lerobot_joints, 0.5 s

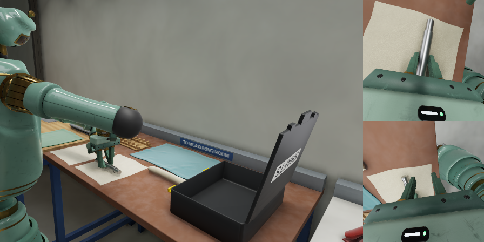R joints 76 63 -88 137 104 -104 17, 323 -238 89, -1 0 -100, -100 -1 1, 40. L joints 65 11 -87 92 82 -63 6, 399 -128 24, 0 -57 -82, -100 1 0, 26. Torso joints 327. Base. Camera -206 -1066 509, 75 62 -24, 65 -76 4
{"right_j1.pos": 76.4, "right_j2.pos": 63.1, "right_j3.pos": -87.7, "right_j4.pos": 137.5, "right_j5.pos": 104.5, "right_j6.pos": -104.1, "right_j7.pos": 17.2, "right_grip.pos": 36, "left_j1.pos": 65.3, "left_j2.pos": 10.6, "left_j3.pos": -87.3, "left_j4.pos": 92.2, "left_j5.pos": 81.5, "left_j6.pos": -63.0, "left_j7.pos": 6.0, "left_grip.pos": 23, "t1.pos": 327.2, "forward.pos": 0.0, "left.pos": 0.0, "turn_left.pos": 0.0}

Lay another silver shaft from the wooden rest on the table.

{"right_j1.pos": 76.3, "right_j2.pos": 63.1, "right_j3.pos": -87.7, "right_j4.pos": 137.5, "right_j5.pos": 104.5, "right_j6.pos": -104.1, "right_j7.pos": 17.2, "right_grip.pos": 36, "left_j1.pos": 64.5, "left_j2.pos": 10.6, "left_j3.pos": -87.4, "left_j4.pos": 91.6, "left_j5.pos": 80.9, "left_j6.pos": -62.2, "left_j7.pos": 5.2, "left_grip.pos": 14, "t1.pos": 327.3, "forward.pos": 0.0, "left.pos": 0.1, "turn_left.pos": 0.0}
